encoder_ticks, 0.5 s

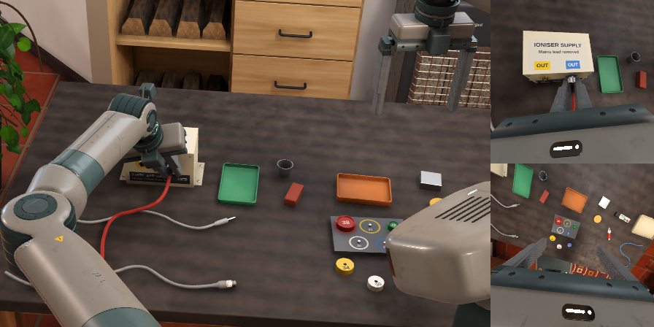R joints 120 24 -106 66 -63 98 -139, 699 -174 313, 0 0 -100, 0 -100 0, 128. L joints 87 33 -90 62 89 -55 23, 880 244 59, 47 -29 -84, -16 -96 24, 17. Torso joints 595. Camera -367 334 1015, 79 -15 -60, -16 -99 5
3415,2320,846,2803,1326,3164,464,128,3043,2421,1027,2759,3065,1424,2313,17,595

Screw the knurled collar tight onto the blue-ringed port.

3415,2320,846,2805,1325,3163,466,128,3130,2301,819,2840,2736,1271,2517,8,596
